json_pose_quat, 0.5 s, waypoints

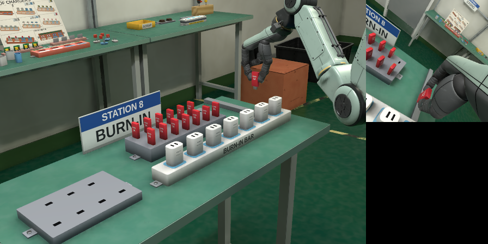R 475 -303 154, 1 0 -100, 94 -34 1, 8, tips 20 38 148, 21 75 150, 8 54 76, -13 51 67. Camera 119 976 540, 40 -84 -38, -91 -42 -3
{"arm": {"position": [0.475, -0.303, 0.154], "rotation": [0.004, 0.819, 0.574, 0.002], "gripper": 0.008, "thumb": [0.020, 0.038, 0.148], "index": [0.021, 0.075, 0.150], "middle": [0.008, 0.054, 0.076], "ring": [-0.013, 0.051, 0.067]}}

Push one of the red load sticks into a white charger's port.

{"arm": {"position": [0.416, -0.327, 0.141], "rotation": [0.001, 0.822, 0.570, -0.001], "gripper": 0.000, "thumb": [0.021, 0.053, 0.144], "index": [0.024, 0.060, 0.145], "ring": [-0.013, 0.051, 0.068]}}
